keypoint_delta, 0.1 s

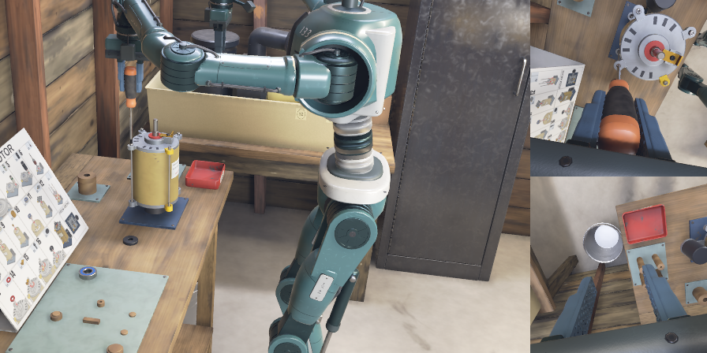R -91 536 1938, 1 100 1, -10 1 -99, 50. L -288 552 1601, -1 100 0, 100 1 0, 29. Base. Camera 921, 3 43 90, 100 -7 0

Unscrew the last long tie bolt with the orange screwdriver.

R499500500 L501497499471500500527500500 B500500500
